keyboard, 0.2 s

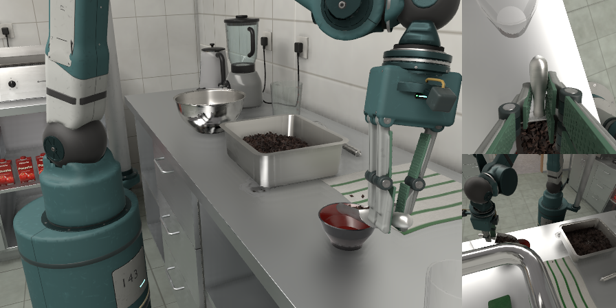R 226 311 571, -14 97 -20, -99 -15 -1, 19. Camera 460, -1 34 94, 100 4 0

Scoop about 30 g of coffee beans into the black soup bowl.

> a1 r11 w11 k8 l1 x19
